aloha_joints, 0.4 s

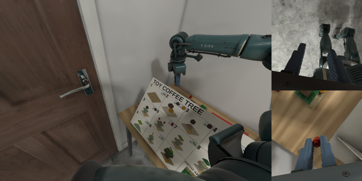R joints 117 62 -119 94 -84 94 -35, 450 -407 225, -11 -18 -98, -89 46 2, 15. L joints 159 57 -110 107 -42 116 51, 285 269 500, 0 -1 -100, -7 -100 1, 42. Torso joints 377. Base. Camera 108 -31 554, 71 -28 -65, -37 -93 0
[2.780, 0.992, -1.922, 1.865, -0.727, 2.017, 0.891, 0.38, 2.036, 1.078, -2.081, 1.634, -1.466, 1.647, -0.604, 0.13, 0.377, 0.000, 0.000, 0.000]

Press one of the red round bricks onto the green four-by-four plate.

[2.779, 0.992, -1.922, 1.865, -0.727, 2.016, 0.891, 0.38, 1.923, 1.220, -2.137, 1.620, -1.594, 1.512, -0.657, 0.00, 0.377, 0.000, 0.000, 0.000]
